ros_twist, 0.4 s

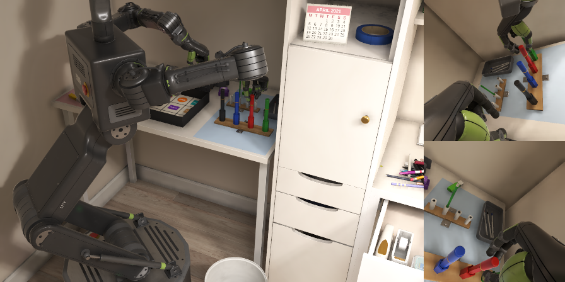R 523 -83 140, 0 0 -100, 94 34 0, 21, tips 15 29 124, 23 65 125, 6 65 125, -10 40 65, -22 39 59. L 403 101 194, 0 -1 -100, -94 34 0, 8, tips 15 -30 125, 16 -63 126, 6 -43 74, -10 -40 66, -22 -39 59. Base. Camera -402 -1419 1006, 41 73 -55, 87 -49 0

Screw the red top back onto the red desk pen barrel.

right_twist: {linear: {x: 0.000, y: 0.001, z: 0.001}, angular: {x: 0.00, y: 0.00, z: 0.63}}
right_gripper: {position: 0.021}
right_thumb: {thumb_x: 0.000, thumb_y: 0.000, thumb_z: 0.000}
right_index: {index_x: 0.000, index_y: 0.000, index_z: 0.000}
right_middle: {middle_x: 0.000, middle_y: 0.000, middle_z: 0.000}
right_ring: {ring_x: 0.000, ring_y: 0.000, ring_z: 0.000}
right_little: {little_x: 0.000, little_y: 0.000, little_z: 0.000}
left_twist: {linear: {x: 0.000, y: 0.000, z: 0.000}, angular: {x: 0.00, y: 0.00, z: 0.00}}
left_gripper: {position: 0.008}
left_thumb: {thumb_x: 0.000, thumb_y: 0.000, thumb_z: 0.000}
left_index: {index_x: 0.000, index_y: 0.000, index_z: 0.000}
left_middle: {middle_x: 0.000, middle_y: 0.000, middle_z: 0.000}
left_ring: {ring_x: 0.000, ring_y: 0.000, ring_z: 0.000}
left_little: {little_x: 0.000, little_y: 0.000, little_z: 0.000}
cmd_vel: {linear: {x: 0.000, y: 0.000}, angular: {z: 0.000}}
